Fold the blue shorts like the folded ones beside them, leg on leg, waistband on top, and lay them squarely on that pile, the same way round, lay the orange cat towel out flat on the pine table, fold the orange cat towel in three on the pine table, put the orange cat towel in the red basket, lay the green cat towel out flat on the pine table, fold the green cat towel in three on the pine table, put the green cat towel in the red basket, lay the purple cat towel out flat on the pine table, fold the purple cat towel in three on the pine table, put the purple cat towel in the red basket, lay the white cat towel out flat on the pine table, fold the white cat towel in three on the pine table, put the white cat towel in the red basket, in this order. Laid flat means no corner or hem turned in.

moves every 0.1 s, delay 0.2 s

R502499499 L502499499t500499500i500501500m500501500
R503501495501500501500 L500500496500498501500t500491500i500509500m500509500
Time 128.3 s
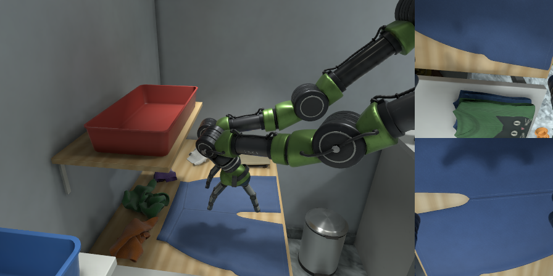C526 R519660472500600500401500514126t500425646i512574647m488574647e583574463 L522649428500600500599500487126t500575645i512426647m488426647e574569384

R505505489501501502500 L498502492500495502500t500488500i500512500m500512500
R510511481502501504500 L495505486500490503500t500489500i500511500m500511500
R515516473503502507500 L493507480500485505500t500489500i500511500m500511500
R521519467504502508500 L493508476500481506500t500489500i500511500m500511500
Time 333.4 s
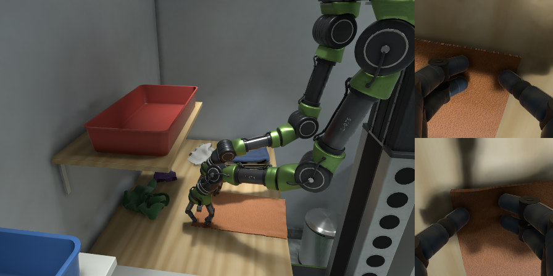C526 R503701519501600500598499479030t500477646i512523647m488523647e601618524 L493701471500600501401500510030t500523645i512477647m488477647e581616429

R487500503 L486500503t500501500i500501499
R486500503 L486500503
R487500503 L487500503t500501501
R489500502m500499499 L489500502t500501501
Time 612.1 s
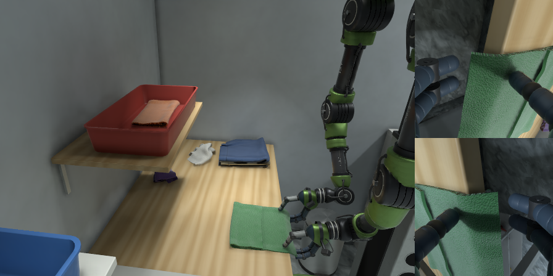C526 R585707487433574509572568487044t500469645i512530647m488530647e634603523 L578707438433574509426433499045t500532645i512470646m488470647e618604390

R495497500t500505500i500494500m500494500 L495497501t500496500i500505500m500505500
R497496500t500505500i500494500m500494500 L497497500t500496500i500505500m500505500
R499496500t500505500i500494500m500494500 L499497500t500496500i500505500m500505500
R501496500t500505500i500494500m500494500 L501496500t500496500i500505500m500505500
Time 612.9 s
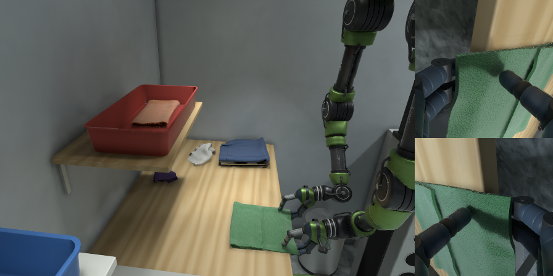C526 R584704487433574509572568487021t500479645i512518647m488518647e635602526 L577704438433574509426433499026t500523645i512480646m488480647e618603387

R504495499t500505500i500494500m500494500 L504496500t500496500i500505500m500505500
R504496499t500505500i500494500m500494500 L504496499t500496500i500505500m500505500
R504496499t500505500i500494500m500494500 L504496499t500496500i500505500m500505500
R504496499t500505500i500494500m500494500 L503495499t500496501i500505500m500505500
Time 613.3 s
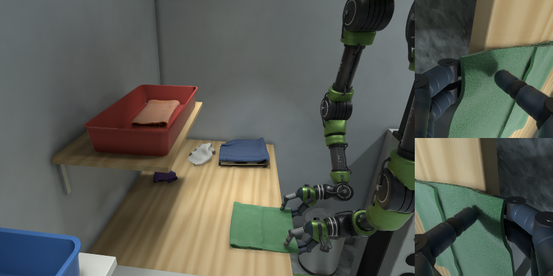C526 R585703487433574509572568487007t500486645i512510647m488510647e634602528 L578703438433574509426433499015t500518645i512487647m488486647e617603385

R503496500t500505500i500494499m500494499 L503496499t500496501i500505500m500505500
R502496500t500505500i500493499m500493499 L502497499t500496500i500505500m500505500
Rt500507499 L502498500t500495500i500505500m500505500
Rt500514494i500488495m500489495 Lt500494500i500505500m500505500
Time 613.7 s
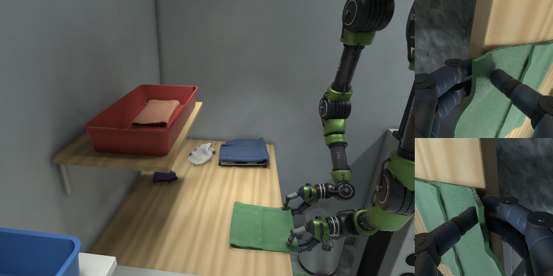C526 R586701487433574509572568487000t500489647i512506648m488506648e634602529 L579701438433574509426433499005t500514646i512492647m488492647e616603384

Rt500526485i500478489m500479489 Li500505500m500506500
Rt500535476i500471482m500471482 Lt500494499i500506499m500506499
Rt500534477m500472483 Lt500492496i500507497m500507497
Rm500473484 Lt500478489i500516492m500517492
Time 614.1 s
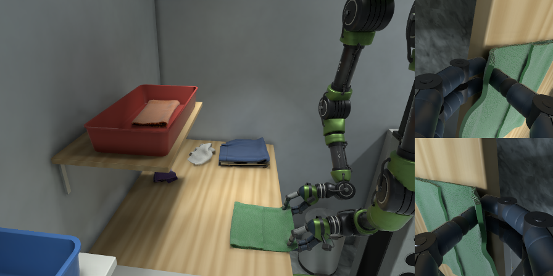C526 R586701487433574509572568487000t500490646i512505648m488504647e633602529 L579701438433574509426433499000t500512647i512495648m488494648e616603383

Ri500473484 Lt500468480i500525485m500525485
Lt500465477i500527483m500528483
Li500527484
Lt500467478m500526484
R501499500500500499500 L500499499i500526485
R499494500499500497500 L498494499499499497500
R497488501499501493500 L496488500499499493500
R492481502498501489500 L491481501498500489500
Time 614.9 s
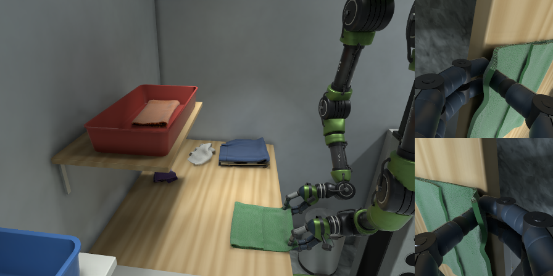C526 R586701487433574509573568487000t500491645i512503647m488503647e633602529 L579701438433574509426433499000t500509645i512497646m488496647e616603383

R487476502498500486500 L487476501498500486500
R483473503498500483500 L483474501497500483500
R481473503497500482500 L481473501497500481500
R479474504497500481500 L478474502497500481500
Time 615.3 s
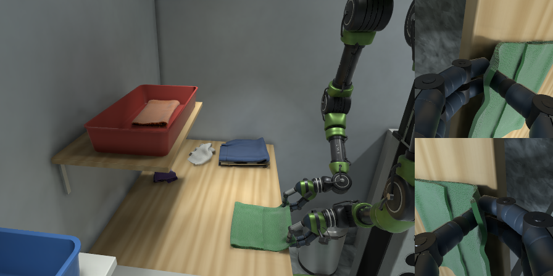C526 R584696487442581509580558485000t500491645i512503647m488503647e640599538 L577696438442581507419442500000t500509645i512497646m488496647e618601373

R477476504497500481500t500532479 L476476502498500481500
R475479504497499481500 L474480503498500481500
R473483504496499481500 L473484503498500481500t500468479
R472488505496500481500 L472489503497501481500
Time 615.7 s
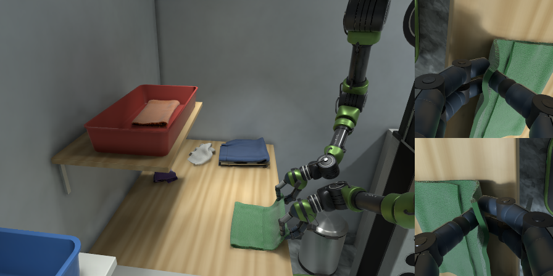C526 R578688488463593507591538484000t500492645i512503647m488503647e659596538 L570688439462592504408462501000t500509645i512497646m488496647e630598367

R472493505496500481500 L472494503497501481500
R473496504497500481500 L473497503497500480500
R474498504497499481500 L473498503497500480500
R475499504497499480500 L474499503497500480500
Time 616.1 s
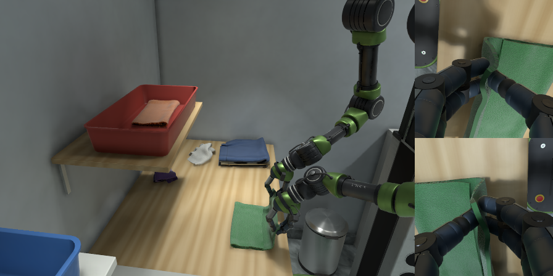C526 R569684489485599503597516483000t500492645i512503647m488503647e664598524 L562684440484599502401484502000t500509645i512497646m488497647e638600376

R475500504497500480500 L474500503497500480500
R474501504497500479500 L474502503497500479500
R474505504497500479500 L473504504497500479500
R473510504497500480500 L473510504497500480500
